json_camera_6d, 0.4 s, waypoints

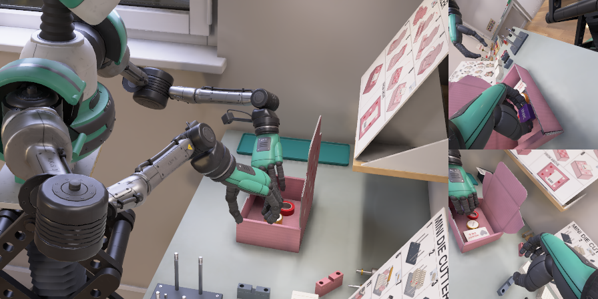R 56 129 1281, 7 86 50, 97 -18 18, 40, tips 14 19 124, 21 74 125, 4 75 125, -13 75 122, -27 77 109. L 109 100 1589, 25 88 40, 25 -46 85, 30, tips 15 -23 124, 21 -67 126, 4 -69 125, -12 -62 122, -28 -64 109. Base. Camera 1704, 2 -88 -48
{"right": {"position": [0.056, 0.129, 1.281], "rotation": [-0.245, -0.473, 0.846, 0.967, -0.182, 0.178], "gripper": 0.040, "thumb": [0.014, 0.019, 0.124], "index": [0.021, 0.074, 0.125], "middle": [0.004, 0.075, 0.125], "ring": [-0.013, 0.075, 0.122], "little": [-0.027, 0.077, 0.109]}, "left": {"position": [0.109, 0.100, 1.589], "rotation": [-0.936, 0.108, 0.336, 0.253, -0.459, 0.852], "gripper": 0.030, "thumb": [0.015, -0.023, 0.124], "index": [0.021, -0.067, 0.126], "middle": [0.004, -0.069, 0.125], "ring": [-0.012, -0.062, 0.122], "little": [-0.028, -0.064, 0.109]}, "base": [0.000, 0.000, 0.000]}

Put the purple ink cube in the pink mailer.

{"right": {"position": [0.056, 0.129, 1.281], "rotation": [-0.245, -0.473, 0.846, 0.967, -0.182, 0.178], "gripper": 0.040, "thumb": [0.015, 0.019, 0.124], "index": [0.022, 0.074, 0.125], "middle": [0.004, 0.075, 0.125], "ring": [-0.013, 0.075, 0.122], "little": [-0.027, 0.077, 0.109]}, "left": {"position": [0.108, 0.126, 1.603], "rotation": [-0.935, 0.113, 0.336, 0.250, -0.461, 0.851], "gripper": 0.015, "thumb": [0.016, -0.033, 0.122], "index": [0.021, -0.060, 0.124], "middle": [0.004, -0.064, 0.124], "ring": [-0.012, -0.062, 0.122], "little": [-0.027, -0.064, 0.109]}, "base": [0.000, 0.000, 0.000]}
